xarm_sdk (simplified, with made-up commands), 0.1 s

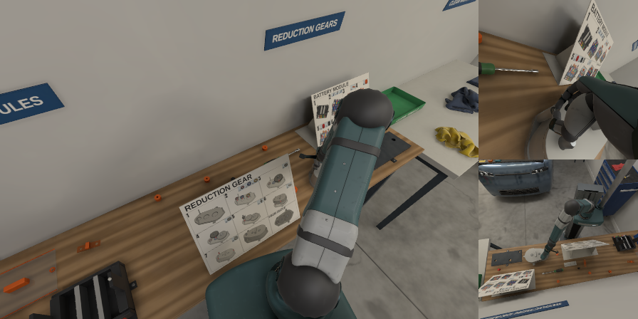R 506 -372 75, 2 -1 -100, 75 -66 2, 0, tips 16 35 107, 19 55 109, 7 43 71. Base. Head -17 50. Camera 13 150 853, 62 -19 -76, -29 -96 0
arm.set_servo_cartesian([506.4, -371.8, 74.9, 178.6, -0.2, 48.6])
arm.set_gripper_position(0)
arm.move_thumb(16.1, 34.9, 107.0)
arm.move_index(19.0, 54.5, 108.8)
arm.move_middle(6.6, 43.4, 70.7)
base.move(0.0, 0.0, 0.0)
head.move(-17.1, 49.9)

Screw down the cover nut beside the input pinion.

arm.set_servo_cartesian([506.6, -371.5, 74.0, 178.6, -0.1, 48.6])
arm.set_gripper_position(3)
arm.move_thumb(19.1, 33.4, 106.0)
arm.move_index(18.6, 57.0, 107.9)
arm.move_middle(6.5, 43.4, 69.9)
